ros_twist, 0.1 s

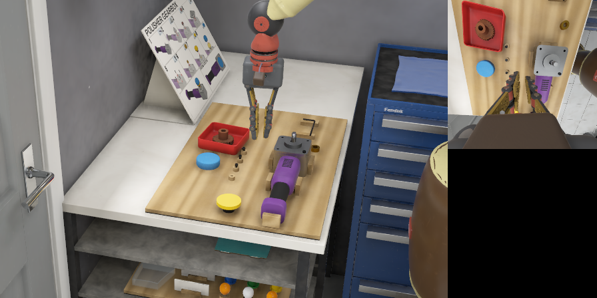R 582 -49 130, -1 0 -100, -100 -6 1, 13. Base. Camera 385 1549 943, 15 -87 -48, -98 -19 2

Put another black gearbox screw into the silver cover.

twist: {linear: {x: 0.136, y: 0.006, z: -0.139}, angular: {x: -0.03, y: -0.01, z: 1.42}}
gripper: {position: 0.012}
cmd_vel: {linear: {x: 0.000, y: 0.000}, angular: {z: 0.00}}
